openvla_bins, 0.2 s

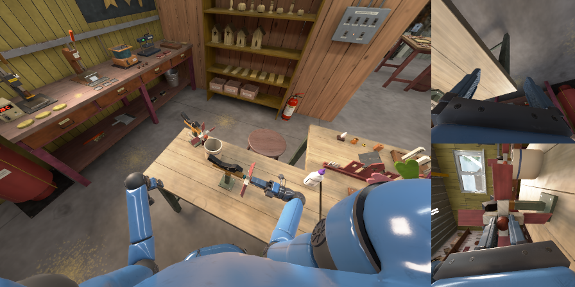R 202 199 773, -90 -35 27, 7 48 87, 26. L -350 248 797, -9 41 91, -93 29 -22, 94. Base. Camera 877, 0 -65 -76

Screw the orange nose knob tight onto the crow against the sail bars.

128 128 128 109 120 134 112 128 128 128 128 128 128 255 128 128 128
